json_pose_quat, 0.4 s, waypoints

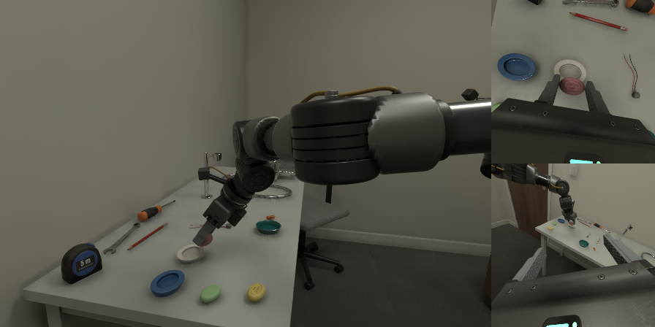R 439 55 290, 33 91 -23, 88 -21 44, 110. L 640 586 64, 46 36 -81, 62 -78 1, 49. Camera 55 842 370, 83 -52 -21, -53 -85 1
{"right": {"position": [0.439, 0.055, 0.290], "rotation": [0.230, -0.522, -0.585, -0.577], "gripper": 0.110}, "left": {"position": [0.640, 0.586, 0.064], "rotation": [0.099, -0.898, -0.316, -0.291], "gripper": 0.049}}

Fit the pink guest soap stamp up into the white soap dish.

{"left": {"position": [0.649, 0.595, 0.059], "rotation": [0.101, -0.896, -0.320, -0.291], "gripper": 0.044}}
